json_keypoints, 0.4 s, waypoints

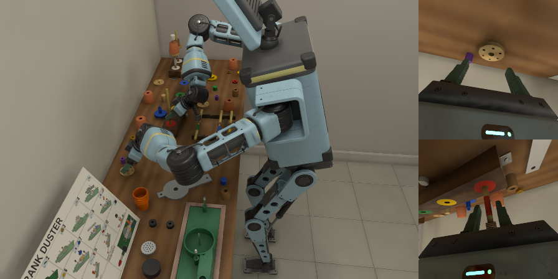R 491 -93 919, 69 -18 -70, 25 97 0, 33. L 617 195 875, 58 0 -81, 0 100 -1, 81. Base. Camera 134 1165 1877, 10 -75 -65, -99 -12 -2
{"right": {"points": [408.3, -70.6, 1003.5, 483.9, -118.3, 919.1, 497.4, -66.9, 918.8]}, "left": {"points": [547.5, 195.6, 972.6, 617.1, 245.5, 874.5, 617.2, 144.5, 875.2]}, "base": [0.0, 0.0, 0.000]}

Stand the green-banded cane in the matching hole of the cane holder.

{"right": {"points": [395.9, -56.1, 1041.8, 427.3, -105.4, 933.7, 454.3, -59.6, 933.7]}, "left": {"points": [547.4, 195.6, 972.4, 616.9, 245.5, 874.3, 617.1, 144.5, 875.0]}, "base": [-0.2, 0.0, 0.000]}
